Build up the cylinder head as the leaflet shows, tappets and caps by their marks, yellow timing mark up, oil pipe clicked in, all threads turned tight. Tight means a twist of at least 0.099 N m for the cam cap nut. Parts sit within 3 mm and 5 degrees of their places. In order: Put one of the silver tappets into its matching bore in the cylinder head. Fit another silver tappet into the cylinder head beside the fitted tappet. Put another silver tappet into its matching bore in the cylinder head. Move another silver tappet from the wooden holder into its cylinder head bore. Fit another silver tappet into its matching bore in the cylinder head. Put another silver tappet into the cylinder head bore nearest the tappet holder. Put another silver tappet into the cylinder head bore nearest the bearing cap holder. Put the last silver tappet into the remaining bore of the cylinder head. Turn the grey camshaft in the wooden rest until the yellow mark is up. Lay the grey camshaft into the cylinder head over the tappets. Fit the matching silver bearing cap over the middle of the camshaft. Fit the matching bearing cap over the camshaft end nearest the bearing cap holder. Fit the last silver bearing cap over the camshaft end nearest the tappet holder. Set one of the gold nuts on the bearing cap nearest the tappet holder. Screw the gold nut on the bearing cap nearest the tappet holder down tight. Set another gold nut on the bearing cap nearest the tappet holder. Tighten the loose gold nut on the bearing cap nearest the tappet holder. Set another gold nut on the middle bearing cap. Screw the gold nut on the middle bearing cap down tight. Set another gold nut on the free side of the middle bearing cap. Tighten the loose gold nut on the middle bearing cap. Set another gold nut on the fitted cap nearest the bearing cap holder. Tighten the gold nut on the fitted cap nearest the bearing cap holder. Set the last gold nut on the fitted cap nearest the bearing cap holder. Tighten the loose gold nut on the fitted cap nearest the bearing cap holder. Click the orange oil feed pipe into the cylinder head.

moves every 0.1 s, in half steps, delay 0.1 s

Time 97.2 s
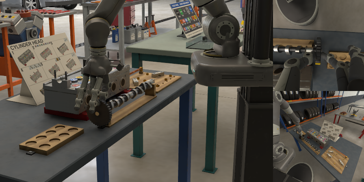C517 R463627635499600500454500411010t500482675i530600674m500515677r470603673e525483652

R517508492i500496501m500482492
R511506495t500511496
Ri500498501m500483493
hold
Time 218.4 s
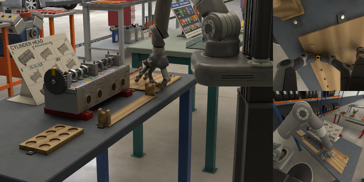C517 R523653770496600504433495574009t500481657i530619662m500513659r470619662e541498720

R500482500i500492506r500492506
R500468500i500492505r500492505
R496452498t500505498i500492505m500493497r500492505
R487432490500496500500i500492505r500492505
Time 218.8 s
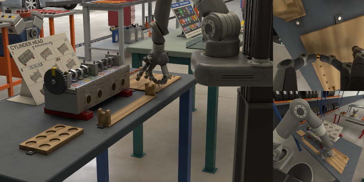C517 R523646770496600504433494574008t500482657i530608669m500513659r470608670e542494715

R478414481500490500500i500492505r500492505
R465402470498484500500i500492505r500492504
R454396461498480500500
R450394460500480498500
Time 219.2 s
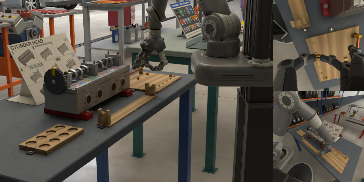C517 R517627765495600504426494567008t500482657i530600674m500513659r470599674e545485705

R450394460500480498500r500496501
R450394460498478500500
R446400458498476500500
R430432444498470498500
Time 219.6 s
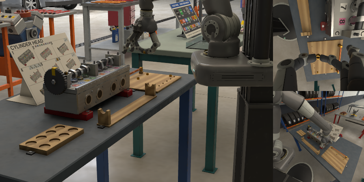C517 R506604756495600504416494554008t500482657i530598675m500513659r470595676e551475689

R413466430498464498500
R404490425498460500500
R404498423498460500500
R404500421500460500500
